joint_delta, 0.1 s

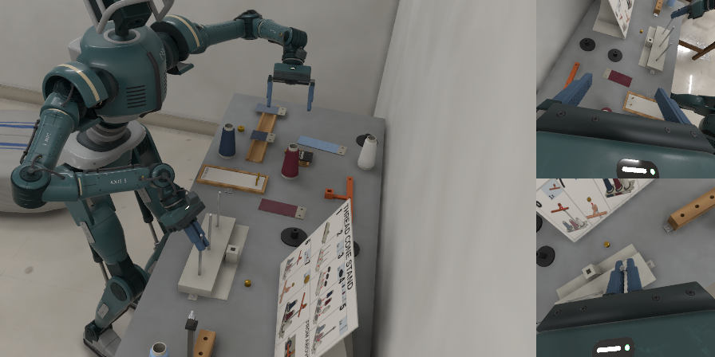R joints 69 64 -81 121 42 -65 -116, 508 -257 138, 64 2 -77, 3 -100 0, 7. L joints 67 79 -52 114 -67 64 -29, 449 254 295, 36 -63 -69, -87 -49 0, 110. Torso joints 399. Base. Camera 1197 -1261 1283, -37 71 -60, 85 52 9

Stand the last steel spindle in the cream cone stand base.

R486497493494481512508493 B500500500
